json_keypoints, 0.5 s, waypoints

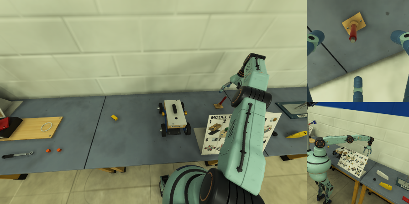R 571 -421 189, -1 3 -100, 86 51 1, 113, tips 0 -65 147, 56 32 147, -56 33 147. Base. Camera 43 204 767, 62 -4 -78, -7 -100 0
{"arm": {"points": [572.2, -424.4, 309.1, 514.5, -455.4, 188.6, 628.4, -387.1, 189.7], "thumb": [0.0, -64.8, 146.7], "index": [55.5, 31.9, 147.2], "middle": [-55.6, 32.6, 147.0]}, "base": [0.0, 0.0, 0.000]}

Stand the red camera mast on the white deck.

{"arm": {"points": [571.6, -429.0, 298.0, 515.2, -461.8, 177.2, 630.2, -394.2, 178.8], "thumb": [0.0, -65.0, 146.7], "index": [55.5, 32.2, 147.2], "middle": [-55.2, 33.0, 147.0]}}
